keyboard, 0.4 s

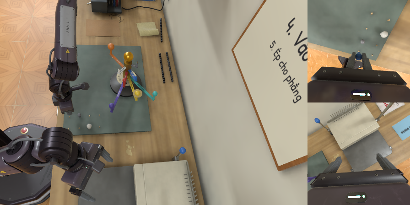R -46 703 140, 45 88 -16, -32 0 -95, 110. L -226 909 463, 0 100 0, 34 0 -94, 20. Base. Camera 984, 14 85 50, 99 -16 0

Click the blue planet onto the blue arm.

L> d60 r52 w30 x20
